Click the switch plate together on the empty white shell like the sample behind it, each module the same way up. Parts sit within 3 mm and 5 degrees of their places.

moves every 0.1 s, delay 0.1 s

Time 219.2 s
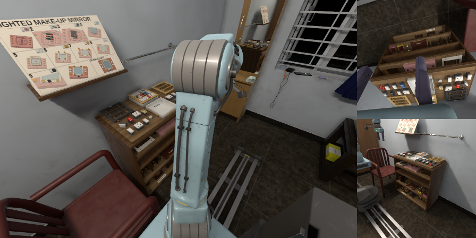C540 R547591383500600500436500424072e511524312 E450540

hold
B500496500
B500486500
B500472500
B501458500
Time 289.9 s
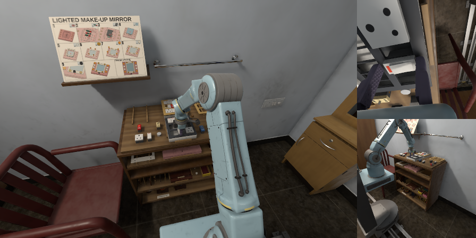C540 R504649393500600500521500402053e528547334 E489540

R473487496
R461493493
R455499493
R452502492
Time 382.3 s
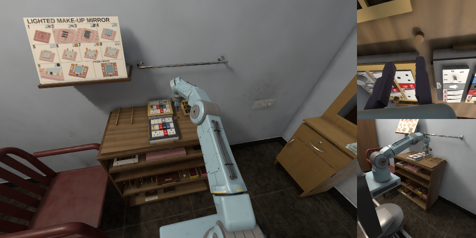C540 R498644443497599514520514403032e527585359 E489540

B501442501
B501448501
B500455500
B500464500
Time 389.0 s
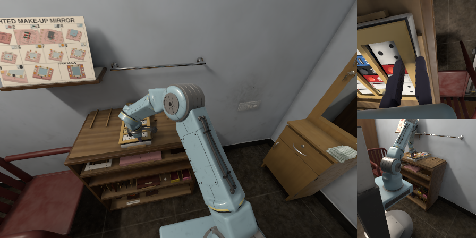C540 R448648379502599515521514403017e504554333 E489540

R502501502
R502502501
R501502500500501501500
hold
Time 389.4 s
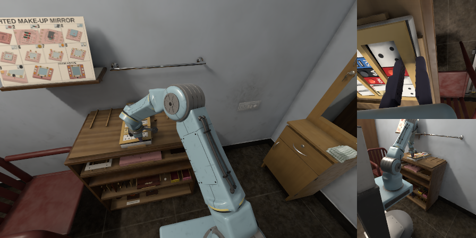C540 R449649380502599515521514403017e504554333 E489540

hold
hold
R501501500499500500510
hold
R500500501500501500500
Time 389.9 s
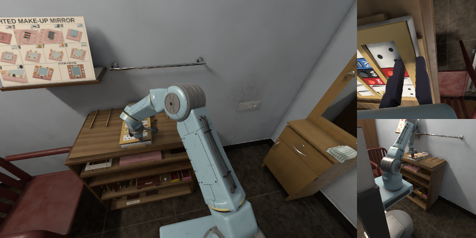C540 R449649379501599514521513403020e505555334 E489540

hold
R500499500
R501498498
R501495497
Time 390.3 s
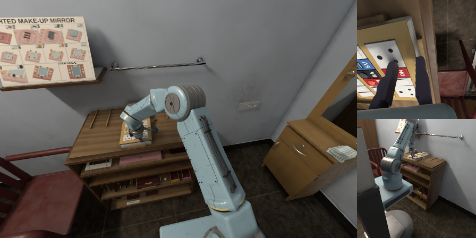C540 R449649379502599514520513403028e505554333 E489540

R500491497
R498489500
R497490505501500500500
R493494514504500501500
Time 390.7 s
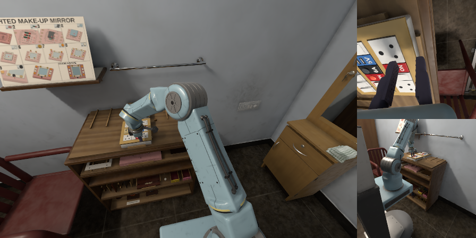C540 R448645379502599515520514403028e505553332 E489540

R488497526510499503500
R483499536514499505500
R480498543516500505500
R478498545517500505500
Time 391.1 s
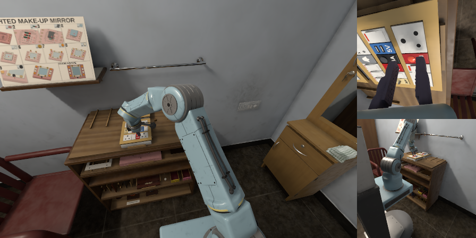C540 R443644391496596529520529406028e500557333 E489540

R478498543516499505500
R483499535513499504500
R489500524509500503500
R493499513506500502500
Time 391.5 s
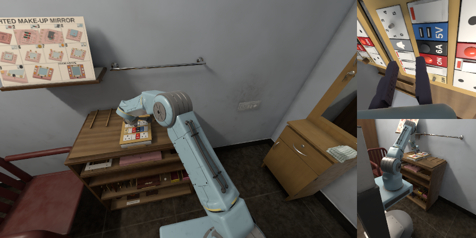C540 R434643409490587549518550415028e494563335 E489540

hold
hold
hold
R501507501
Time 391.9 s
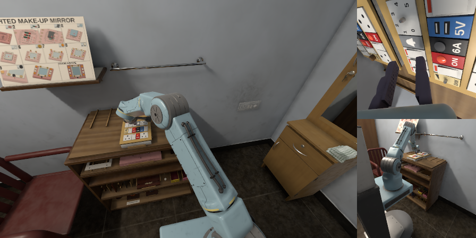C540 R434643410490585551518552417028e493563335 E489540

R502514502
R501516502
R500514501
R499515502
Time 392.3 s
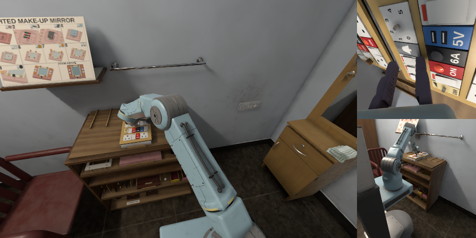C540 R434648411490585551518552417028e492566336 E489540

R500520503500500500500
R500521503
hold
hold
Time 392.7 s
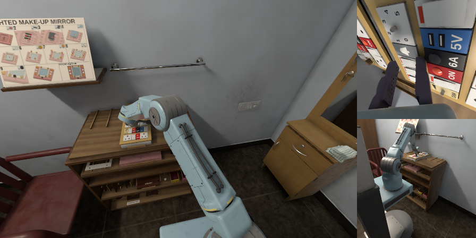C540 R434649411489584553517554418028e491566337 E489540

R500509502
R500498500
R500491500
R503486501
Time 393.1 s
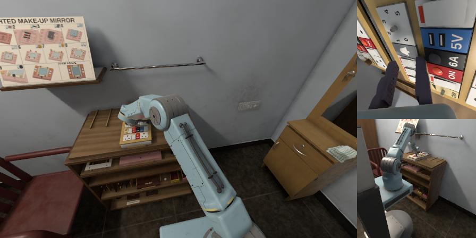C540 R434648410490585551518552417028e493565335 E489540

R514487507497500500500
R526489513495500499500
R537494518493500498500
R542499519491500498500e534504521
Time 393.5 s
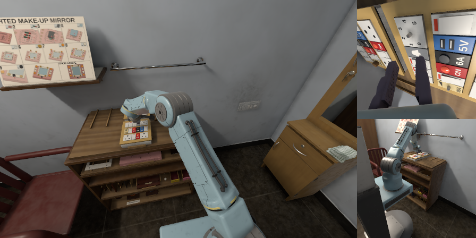C540 R442642414491588547518548414028e501563339 E489540

R546504522490500498500
R546505522491500499500
R544507521491500499500
R546509522491500498500
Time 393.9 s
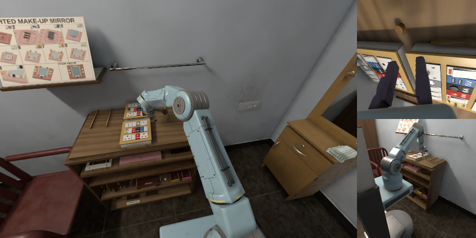C540 R461644423493593535519536409028e515567348 E489540

R545510522491500498500
R544509521491500498500
R544509521491500498500
R543509520491501498500
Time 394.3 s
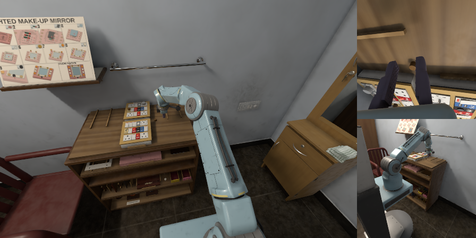C540 R481648433496598522520522405028e524576355 E489540

R540509519492501499500
R536508517493500499500
R526505512495500499500
R515503507497500499500
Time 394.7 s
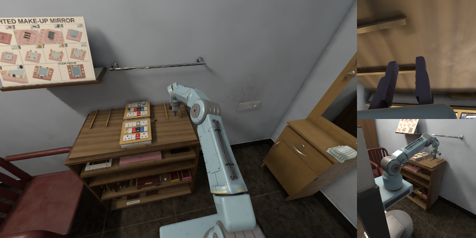C540 R498651441498599510520510402028e528587361 E489540

R506501503
hold
hold
hold
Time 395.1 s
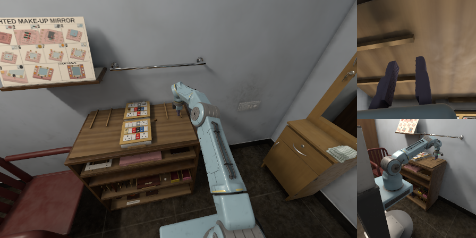C540 R500652442498600508520509402028e528589361 E489540

hold
hold
R499500501
hold
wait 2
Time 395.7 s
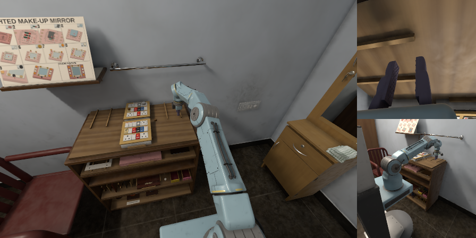C540 R500652442498600508520509402028e527590361 E489540

B500504500
B500514500
B500529500
B500542501
B500551501
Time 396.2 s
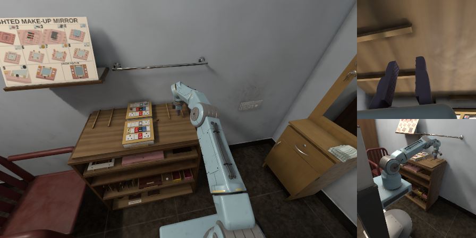C540 R500652442498600508520509402028e524590361 E489540

B499555500
B499555500
B500551500
B500542501
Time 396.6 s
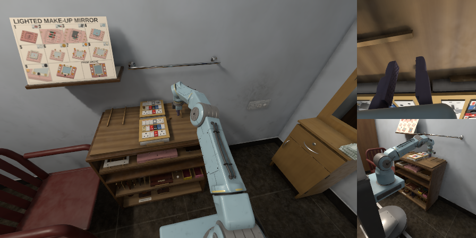C540 R500652442498600509520509402028e525590361 E489540

B500528501
B500514500
hold
hold
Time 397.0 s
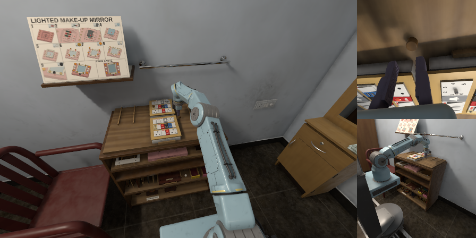C540 R500652442498600508520509402028e528590361 E489540

hold
hold
hold
R504504499
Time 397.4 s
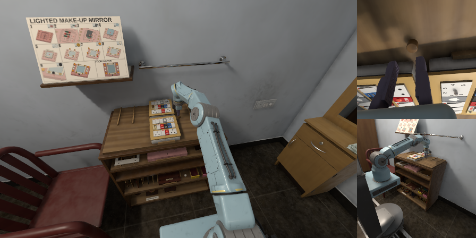C540 R500652442498600508520509402028e527590361 E489540

R508508497499500500500
R507510498
R502511500
R500511501
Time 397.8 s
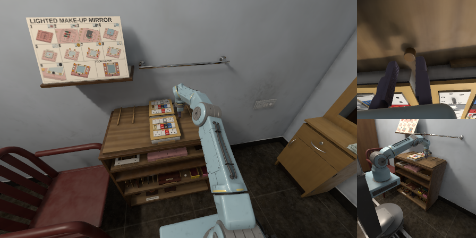C540 R502656441498600508520508402028e529590362 E489540

R500511501
R500507501
R500503501
hold
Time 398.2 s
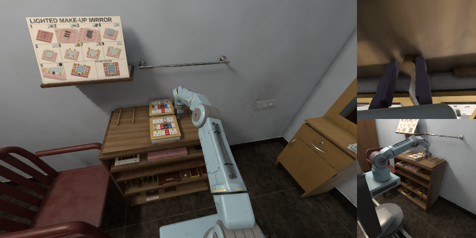C540 R502659442498600508520508402028e529592362 E489540

hold
R500500500500500500481
hold
hold
hold
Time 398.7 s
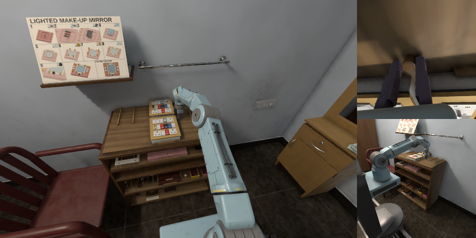C540 R502659442498600508520508402017e529592362 E489540

hold
hold
hold
hold
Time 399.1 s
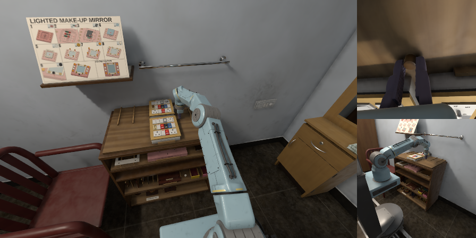C540 R502659442498600508520508402017e529592362 E489540

hold
hold
R501500500
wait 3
R499493499
R498484498
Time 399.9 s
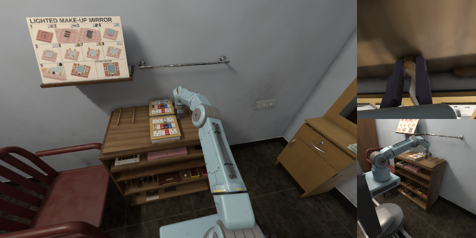C540 R503659442498600507520508402017e529591362 E489540

R493471493
R487465487
R477469478
R468480470
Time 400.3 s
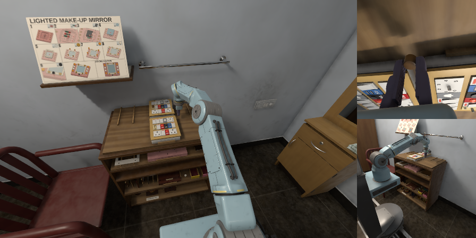C540 R498646438498600508519508402017e528580358 E489540

R463491464
R461497462
R460501462
R460501462
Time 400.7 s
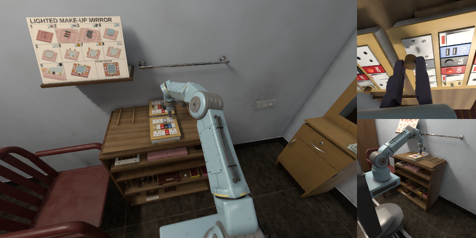C540 R482643422498600508520508402017e522568350 E489540

R463500464500499500500
R466500467
R475500477e490493492
R485500486e494497496
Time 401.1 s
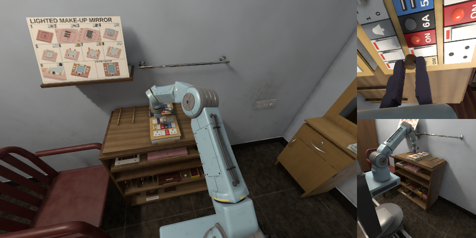C540 R466643407498600508521508402017e516562345 E489540

R493501494500500500500e498499499
R497500498
hold
hold
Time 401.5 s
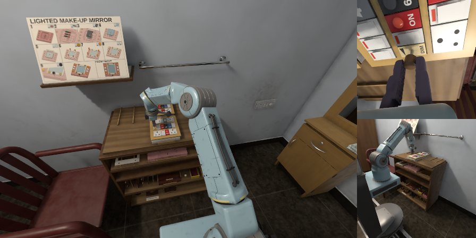C540 R464643405498600508521508402017e515562344 E489540

R500504500
R500508501
R500511501
R500511500
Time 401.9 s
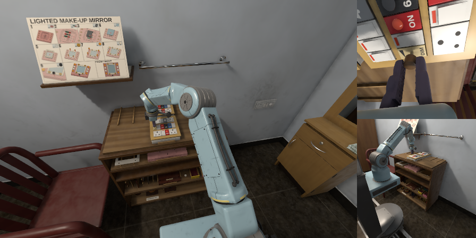C540 R464645405498600508521508402017e515563345 E489540

R500507500
hold
hold
R501505500
R501510500
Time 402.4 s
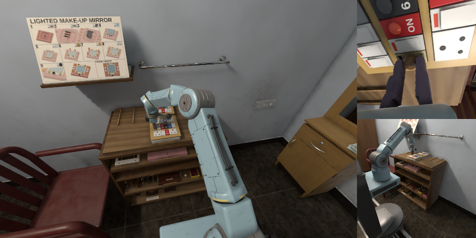C540 R464648405498600508521509403017e515564346 E489540

R501516500
R501520500
R501521501
hold
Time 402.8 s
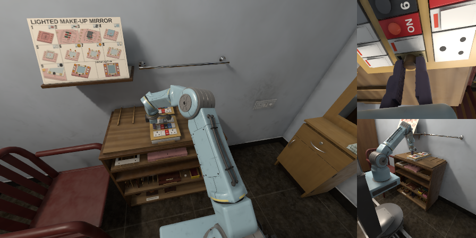C540 R463648406497599510521510403017e515564347 E489540

hold
R501510500
R501502500498501499510
R501500500498501500505
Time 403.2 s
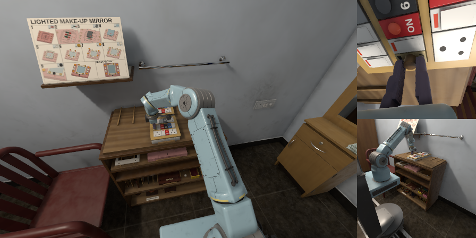C540 R464648405498600509520509403017e515564346 E489540

R501500500499500500500
hold
R500498500
R500493500
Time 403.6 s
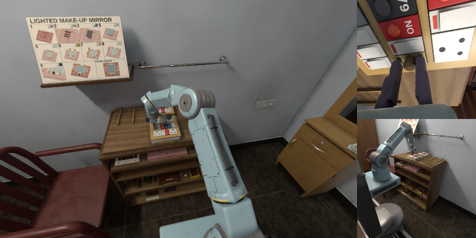C540 R464648405498600508520508402022e515564346 E489540

R501486500
R509475497
R519468494499500500540
R532469490498500500540
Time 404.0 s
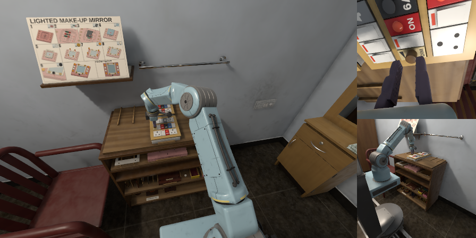C540 R468638404498600508520508402023e519558342 E489540

R541475487498500500540
R546477485498500499539
R546477485498500499500
R546478486
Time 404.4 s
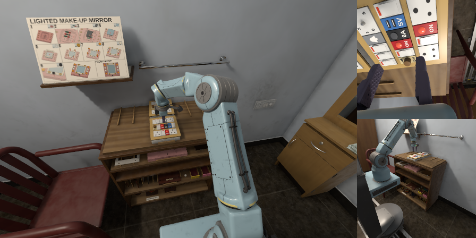C540 R484629398499600505520505402067e531546333 E489540

R547479485498501500500
R547479485497501499500
R546481485
R544482486498500500500
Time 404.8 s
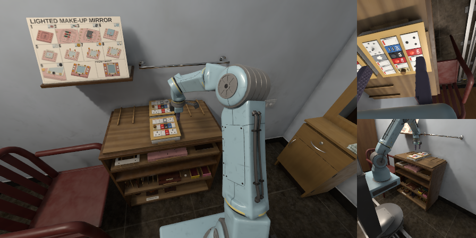C540 R505620392500600502519502402072e542537322 E489540

R539484488498500500500
R529489492
R517494494499500499500
R508498497
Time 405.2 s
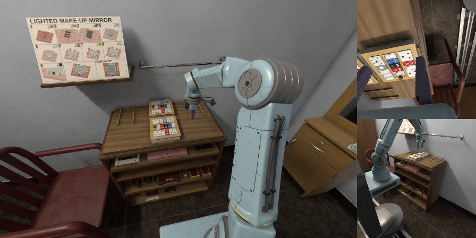C540 R520614387500600501519501402072e547533315 E489540

hold
hold
hold
E507502
E527507
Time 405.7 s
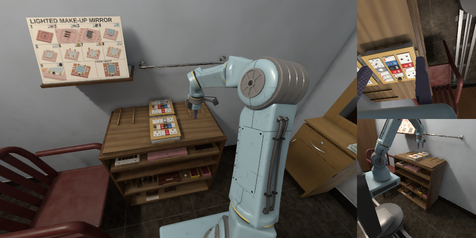C540 R522613387500600500519500402072e548533315 E490540

E558515
E591524
E620531
E639536
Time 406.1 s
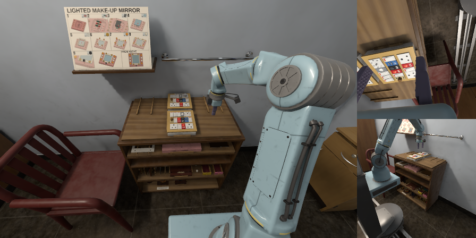C544 R562612376500600500493500400072e569531301 E504544

E647538
E643537
E628533
E602526
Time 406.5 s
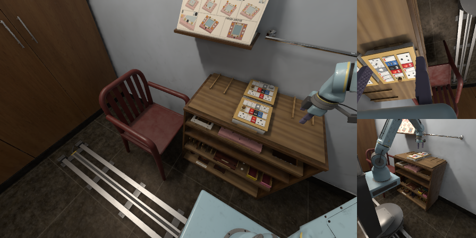C554 R642608306500600500431500428072e599528243 E544554

E567517
hold
hold
hold
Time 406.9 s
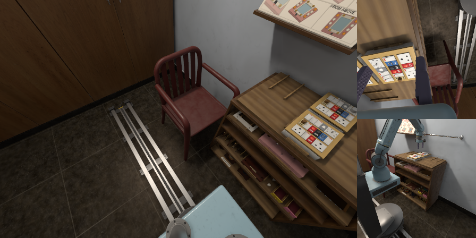C557 R655607272500600500416500445072e599527221 E557557

hold
hold
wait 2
B500502500
B500509500
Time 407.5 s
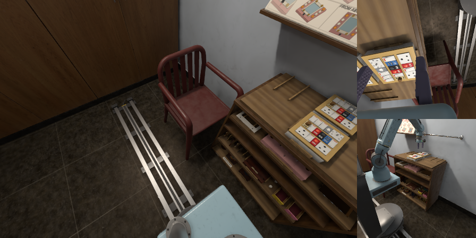C557 R656607271500600500416500445072e599527220 E557557

B500520500
B499530500
B499539500
B500547501
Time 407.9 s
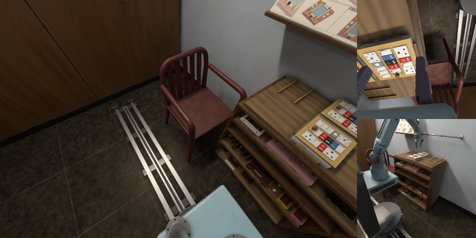C557 R656607272500600500416500445072e599527221 E557557

B500554501
B500559500
R500499500 B500562500
B499564501
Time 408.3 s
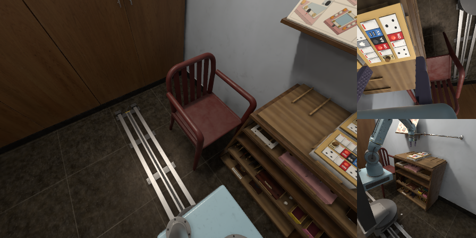C557 R656607271500600500416500445072e599527220 E557557

B499566501
B500565500
B500563500
B500560500
